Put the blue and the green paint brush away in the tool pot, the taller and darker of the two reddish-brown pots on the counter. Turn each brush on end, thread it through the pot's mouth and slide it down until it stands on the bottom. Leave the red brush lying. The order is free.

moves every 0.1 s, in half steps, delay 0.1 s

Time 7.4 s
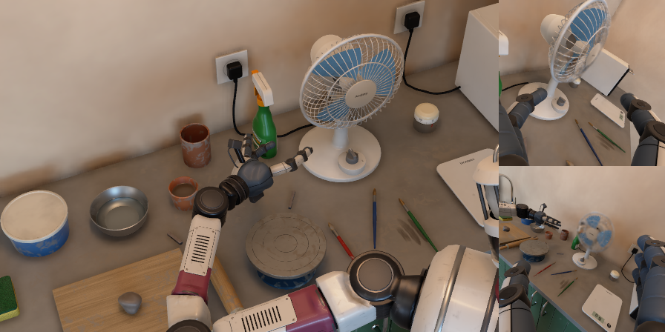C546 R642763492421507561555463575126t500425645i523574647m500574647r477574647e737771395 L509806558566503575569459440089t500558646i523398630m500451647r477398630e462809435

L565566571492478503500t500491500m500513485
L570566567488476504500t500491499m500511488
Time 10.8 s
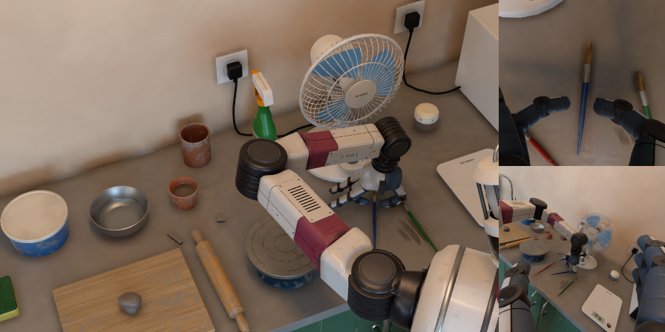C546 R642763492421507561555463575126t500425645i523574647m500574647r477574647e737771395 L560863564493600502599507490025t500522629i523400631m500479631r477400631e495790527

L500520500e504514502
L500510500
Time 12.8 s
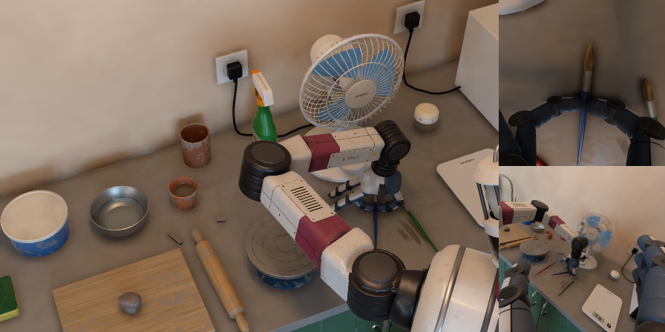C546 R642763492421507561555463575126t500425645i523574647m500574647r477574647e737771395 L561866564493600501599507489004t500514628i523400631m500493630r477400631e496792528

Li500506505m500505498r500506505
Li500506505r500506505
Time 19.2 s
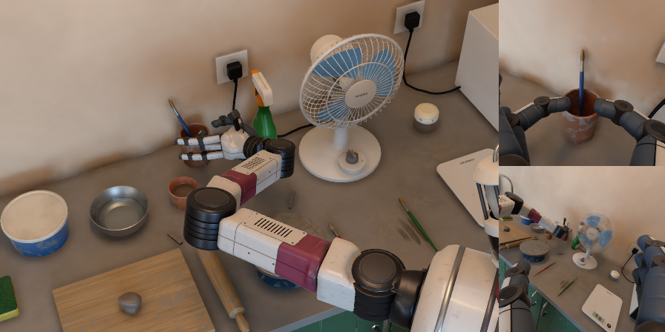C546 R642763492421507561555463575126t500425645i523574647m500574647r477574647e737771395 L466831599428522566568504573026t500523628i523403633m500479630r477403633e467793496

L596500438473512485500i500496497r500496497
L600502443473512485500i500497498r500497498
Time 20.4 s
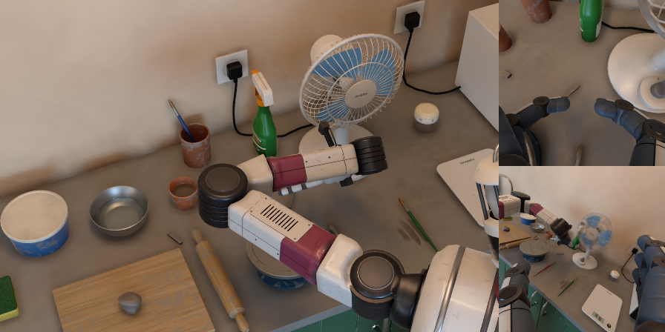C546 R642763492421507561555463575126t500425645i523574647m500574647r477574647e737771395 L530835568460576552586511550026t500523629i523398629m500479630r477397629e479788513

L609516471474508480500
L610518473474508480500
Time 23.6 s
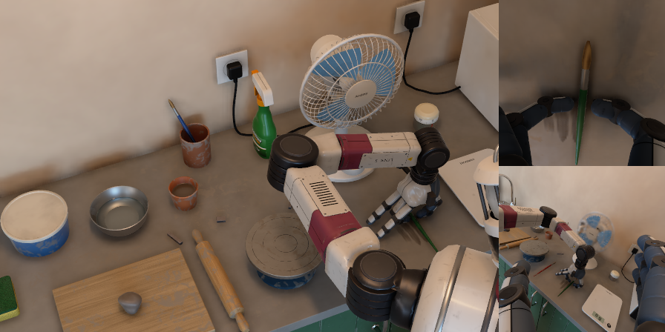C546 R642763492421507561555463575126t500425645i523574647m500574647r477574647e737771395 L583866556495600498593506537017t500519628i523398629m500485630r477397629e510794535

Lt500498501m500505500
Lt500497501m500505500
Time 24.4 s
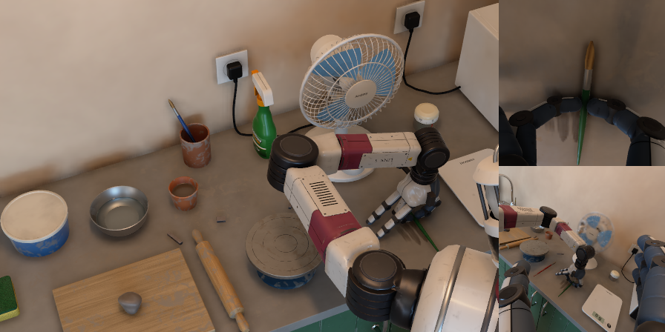C546 R642763492421507561555463575126t500425645i523574647m500574647r477574647e737771395 L583866556495600498593506537005t500515628i523398629m500492631r477398629e510794535

Li500506505r500506505
Lt500498500i500507506r500507506
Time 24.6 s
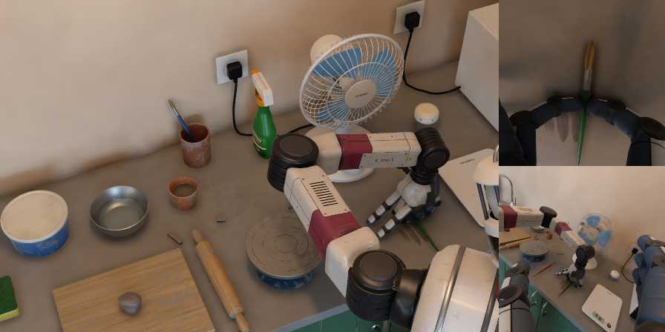C546 R642763492421507561555463575126t500425645i523574647m500574647r477574647e737771395 L582866556495600498593506537004t500515627i523401632m500493630r477401632e510795536

Li500506505r500506505
Li500506505r500506505
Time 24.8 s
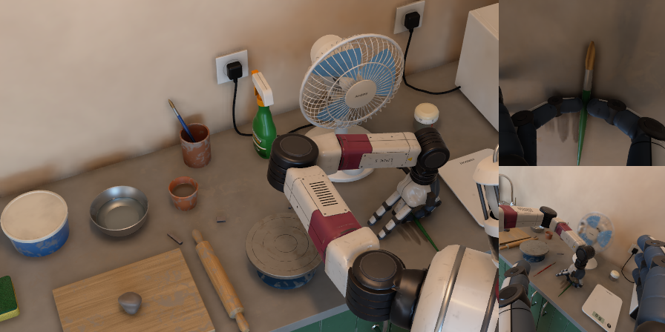C546 R642763492421507561555463575126t500425645i523574647m500574647r477574647e737771395 L582866556495600498593506537004t500515627i523404635m500494630r477404635e510794536

Li500504503r500504503
Lt500497500
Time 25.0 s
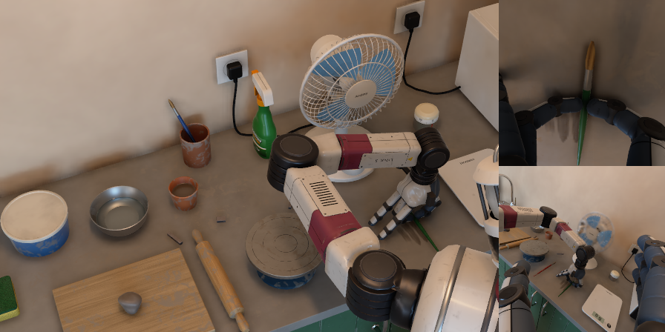C546 R642763492421507561555463575126t500425645i523574647m500574647r477574647e737771395 L582866556494600498593506537004t500515628i523406636m500494630r477406636e510794536

L499502498
L496488498e496502498
L493470498502500499500
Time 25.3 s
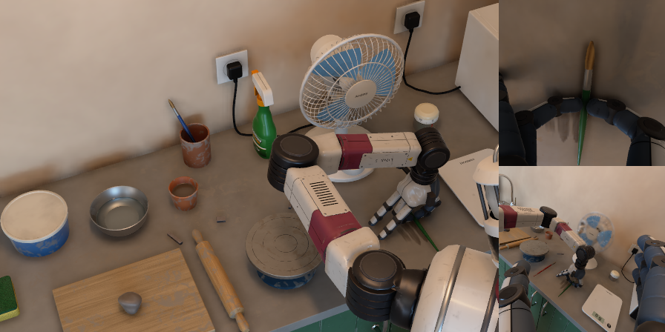C546 R642763492421507561555463575126t500425645i523574647m500574647r477574647e737771395 L582866556494600498593506537003t500514628i523407637m500493630r477407637e510795535

L476444496508500497500
L457426490512500493500
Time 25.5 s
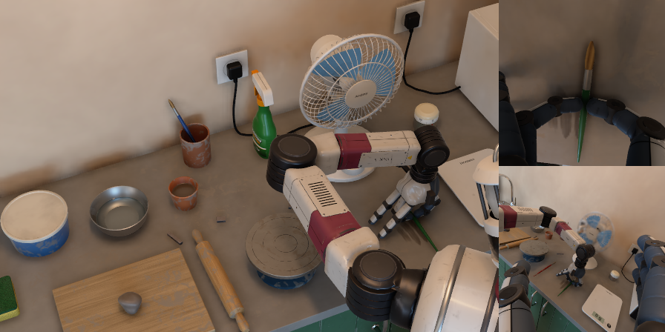C546 R642763492421507561555463575126t500425645i523574647m500574647r477574647e737771395 L581862556495600499593505537003t500514628i523408638m500494630r477408638e507793534

L437418491516498495500
L424420493519496498500
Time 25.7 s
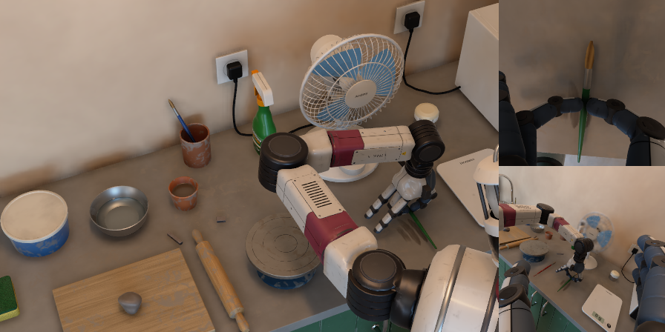C546 R642763492421507561555463575126t500425645i523574647m500574647r477574647e737771395 L576854555497600504593501537003t500514629i523408638m500494630r477408638e499789530

L416428499518494501500
L410434504520494502500
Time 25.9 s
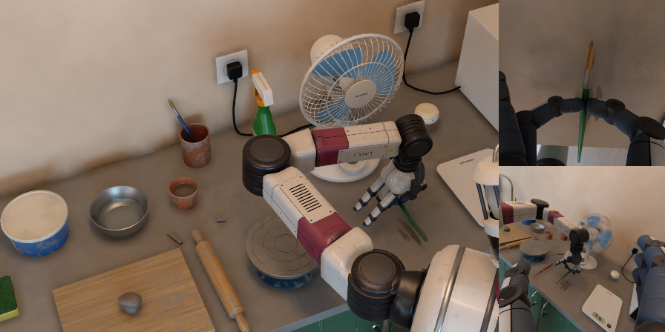C546 R642763492421507561555463575126t500425645i523574647m500574647r477574647e737771395 L568846554498599511592498539003t500514629i523408638m500494630r477408638e491786524

L405442508522492506500
L402448510522492508500
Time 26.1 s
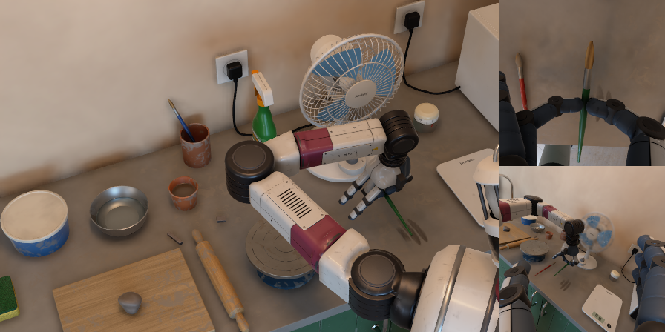C546 R642763492421507561555463575126t500425645i523574647m500574647r477574647e737771395 L558839555497598519591495541003t500514629i523408638m500494630r477408638e483786517

L400452515521490511500
L398456519521490511500
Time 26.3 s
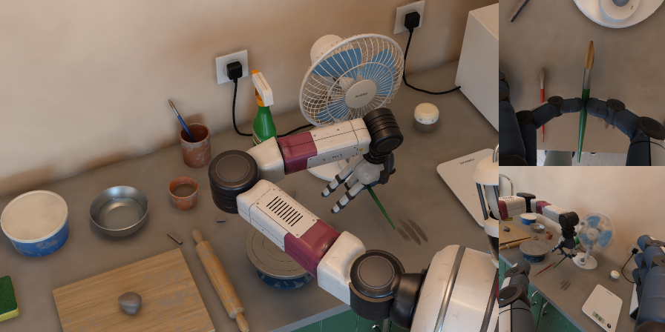C546 R642763492421507561555463575126t500425645i523574647m500574647r477574647e737771395 L548834557493596526590494543003t500514629i523408638m500494630r477408638e477786510

L398462521521488511500
L397466524523488513500t500497498i500501501m500505498r500501501
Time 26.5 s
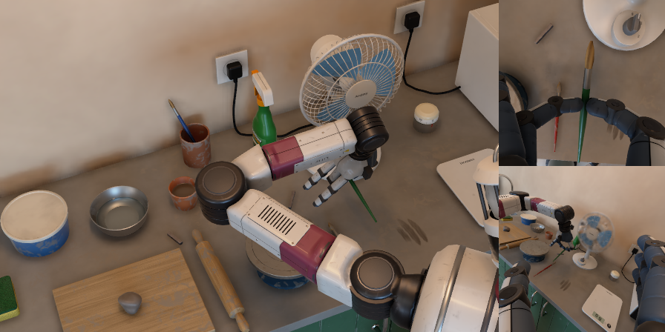C546 R642763492421507561555463575126t500425645i523574647m500574647r477574647e737771395 L537829559489594534589494546003t500514629i523408638m500494630r477408638e472787503

L398468529524488514500
L399470530523488517500
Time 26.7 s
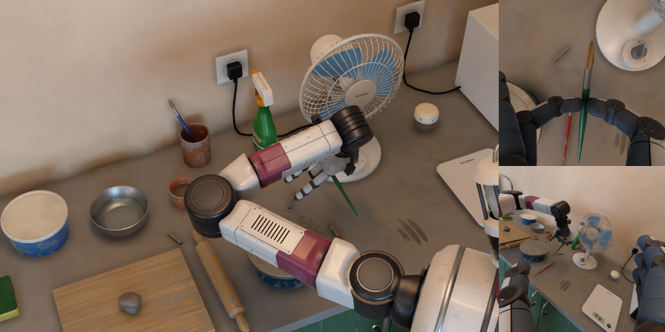C546 R642763492421507561555463575126t500425645i523574647m500574647r477574647e737771395 L526826562483590540587494549003t500514628i523408638m500494630r477408638e468789497

L399472533523486517500
L399474536523486517500
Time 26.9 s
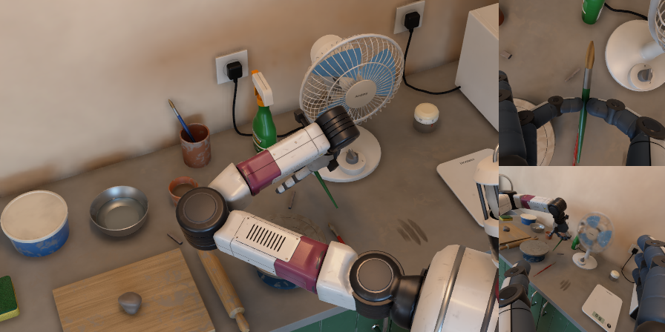C546 R642763492421507561555463575126t500425645i523574647m500574647r477574647e737771395 L515822565477585547585494553003t500514628i523409639m500494631r477409639e465791492

L398478539525486519500e482510461
L399478543523486520500e484506467
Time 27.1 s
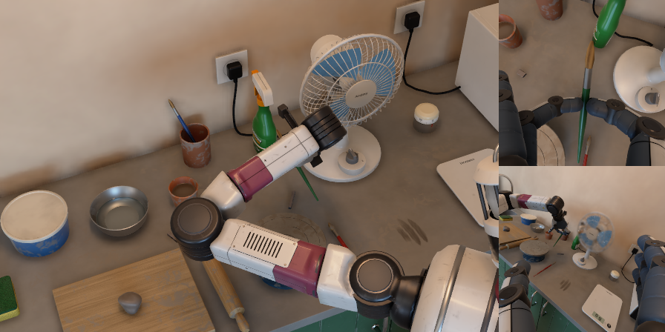C546 R642763492421507561555463575126t500425645i523574647m500574647r477574647e737771395 L505820569469580552582495556003t500514628i523410639m500494631r477410639e463792487

L402480546524486522500e489504473
L402482550524486522500e494504479
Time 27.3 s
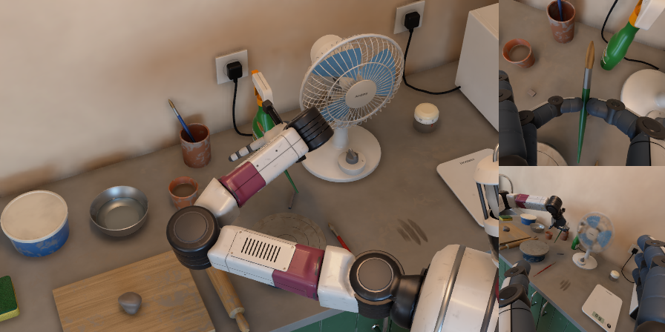C546 R642763492421507561555463575126t500425645i523574647m500574647r477574647e737771395 L494817573461573557580496560003t500514628i523410639m500494631r477410639e462793484

L406484555526486523500e497502487
L406484558526486523500e501498494
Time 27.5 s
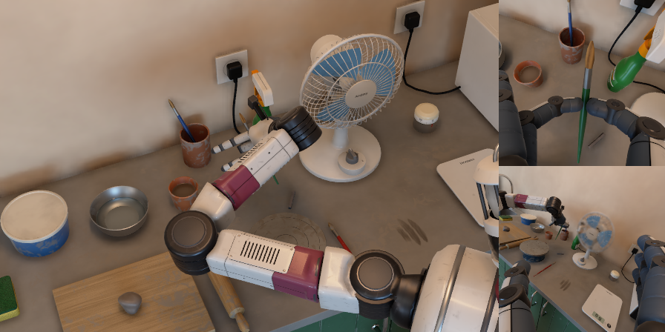C546 R642763492421507561555463575126t500425645i523574647m500574647r477574647e737771395 L484815579453565560577496564003t500514628i523410639m500494631r477410639e462793483

L408486561525486526500
L412486566525488526500
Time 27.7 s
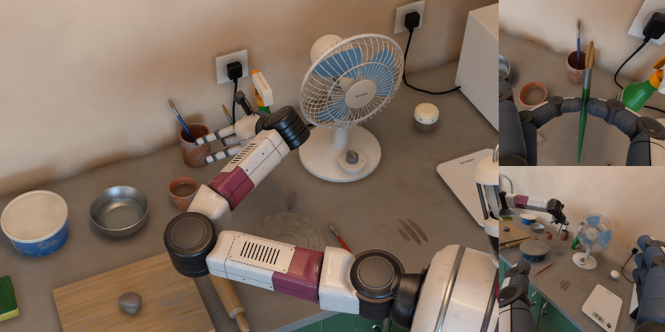C546 R642763492421507561555463575126t500425645i523574647m500574647r477574647e737771395 L473813585445555563574497567003t500514628i523410639m500494631r477410639e462793483

L417488572526488528500
L419490575525488529500
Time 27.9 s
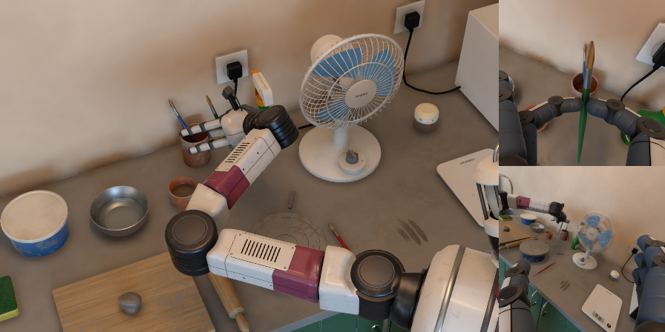C546 R642763492421507561555463575126t500425645i523574647m500574647r477574647e737771395 L464811591438544564571498570003t500514628i523410639m500494631r477410639e463792485

L428490576523488530500
L436492575522490528500
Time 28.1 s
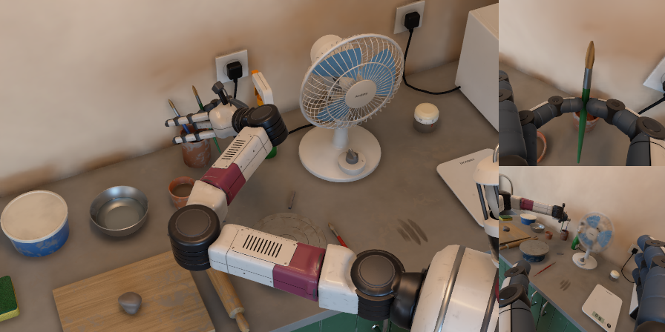C546 R642763492421507561555463575126t500425645i523574647m500574647r477574647e737771395 L455810599431532564568499574003t500514628i523410639m500494631r477410639e465792490

L454494561517494522500
L470496546512496516500
